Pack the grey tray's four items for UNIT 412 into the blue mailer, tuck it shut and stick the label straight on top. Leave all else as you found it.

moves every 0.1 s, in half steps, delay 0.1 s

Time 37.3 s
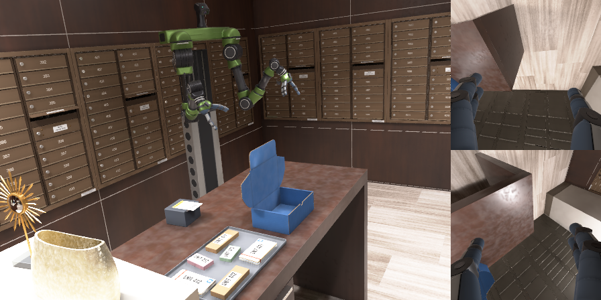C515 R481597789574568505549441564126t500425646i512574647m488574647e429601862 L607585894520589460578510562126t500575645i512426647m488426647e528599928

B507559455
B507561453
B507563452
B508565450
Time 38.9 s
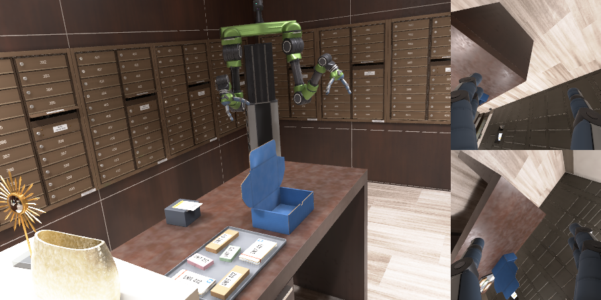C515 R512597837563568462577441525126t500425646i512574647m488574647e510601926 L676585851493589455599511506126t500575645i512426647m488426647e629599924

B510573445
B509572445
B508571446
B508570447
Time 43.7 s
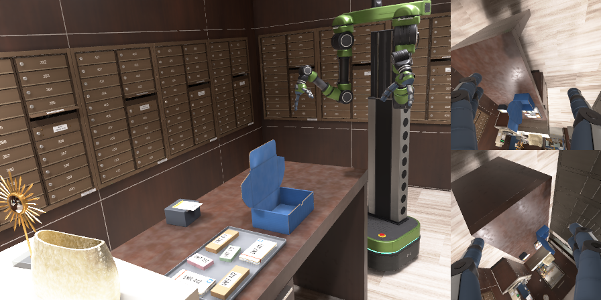C515 R621597857495568426557441442126t500425646i512574647m488574647e703601897 L707585717457589486550510414126t500575645i512426647m488426647e752599788

B498567451
B497568450
B497570448
B497572447
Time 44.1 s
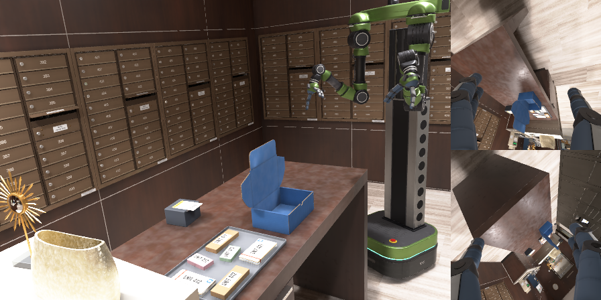C515 R636597853485568428549441435126t500425646i512574647m488574647e719601884 L704585703456589491539511409126t500575645i512426647m488426647e756599771

B498573446
B497573446
B497574446
B497575446
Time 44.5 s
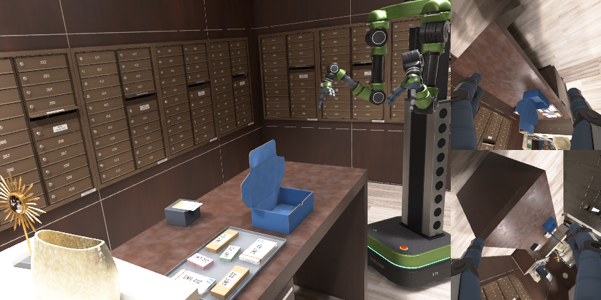C515 R653597845474568431538441428126t500425646i512574647m488574647e740601863 L696585687455589498524511404126t500575645i512426647m488426647e759599745

B498575445
B498575444
B497575445
B497575445
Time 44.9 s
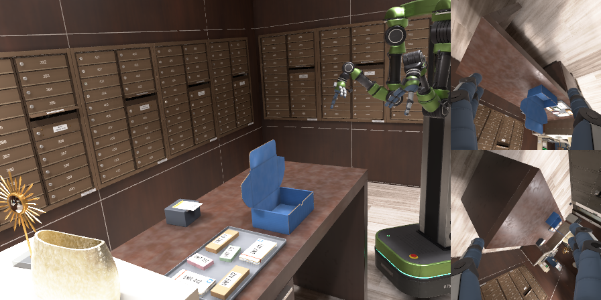C515 R669597834464568436526441423126t500425646i512574647m488574647e757601838 L686585671455589506508511401126t500575645i512426647m488426647e758599719

B497574446
B498573446
B497572447
B497571447
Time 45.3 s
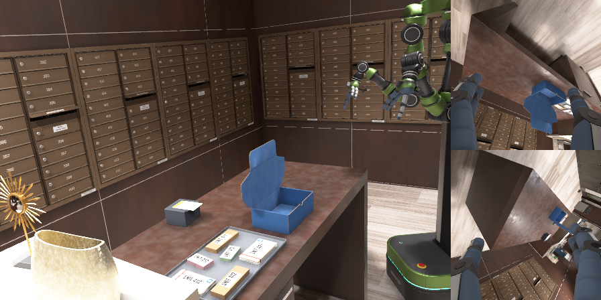C515 R682597821454568443514441420126t500425646i512574647m488574647e770601811 L674585657456589513493511401126t500575645i512426647m488426647e752599693

B497570448
B498568450
B498567451
B497565452
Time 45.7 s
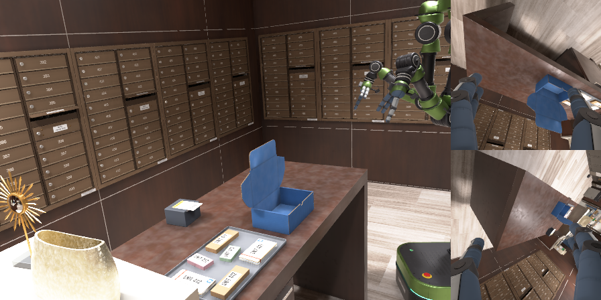C515 R694597806445568451500441419126t500425646i512574647m488574647e780601777 L659585645459589520476511403126t500575645i512426647m488426647e740599665

B497563454
B497560456
B497558457
B497556458
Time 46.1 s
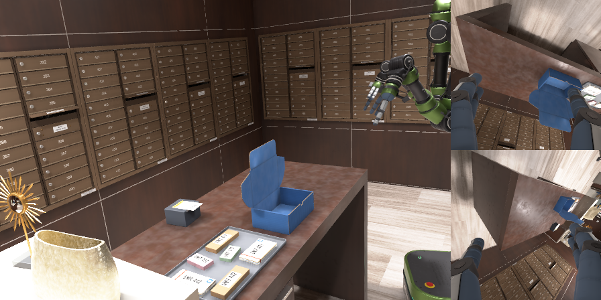C515 R701597794440568458491442419126t500425646i512574647m488574647e783601759 L647585638462589524465511407126t500575645i512426647m488426647e732599651

B497554461
B498551463
B498548465
B498544467
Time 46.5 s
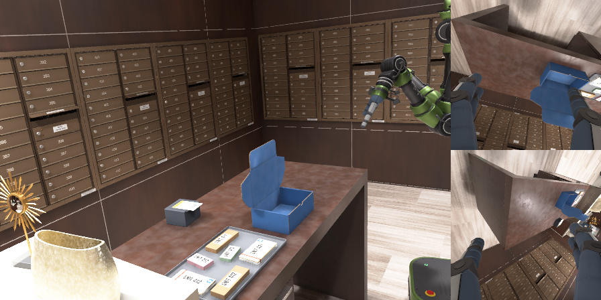C515 R707597780435568466481442421126t500425646i512574647m488574647e783601732 L634585632465589529454511412126t500575645i512426647m488426647e718599632

B497541470
B497538472
B498535474
B498531477
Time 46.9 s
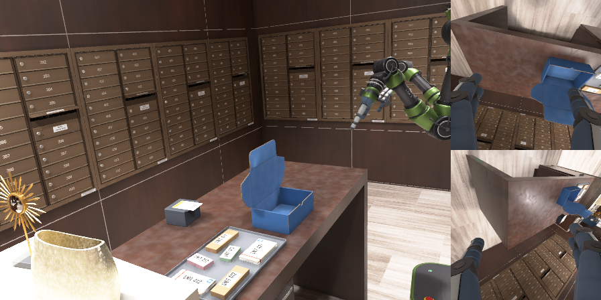C515 R710597770432568471474442423126t500425646i512574647m488574647e782601716 L625585630468589532447511416126t500575645i512426647m488426647e708599622

B498528480
B498524482
B499520485
B499516488
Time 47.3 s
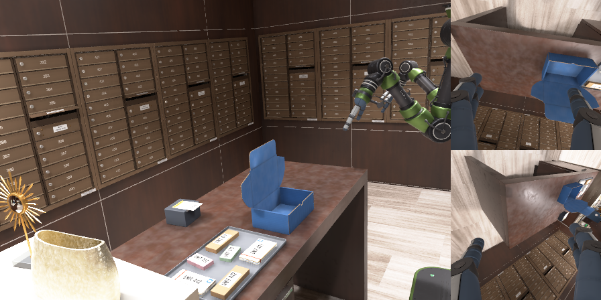C515 R711597765431568475471442424126t500425646i512574647m488574647e781601708 L619585628469589533443511419126t500575645i512426647m488426647e703599618

B499513491
B499509493
B500505496
B500503498
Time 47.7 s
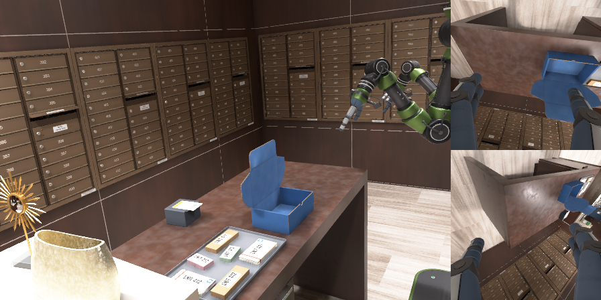C515 R711597762430568476469442425126t500425646i512574647m488574647e780601703 L616585628470589534441511420126t500575645i512426647m488426647e700599615

B500504500
B499509500
B499515500
B499522500
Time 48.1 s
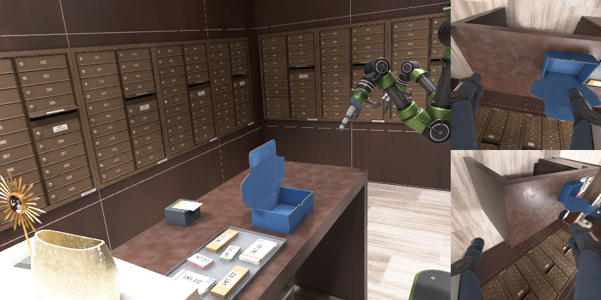C515 R710598760430567476469441426126t500425646i512574647m488574647e778601699 L615585626470589534440510420126t500575645i512426647m488426647e698599612

B499527500
B499532500
B499537500
B498542500
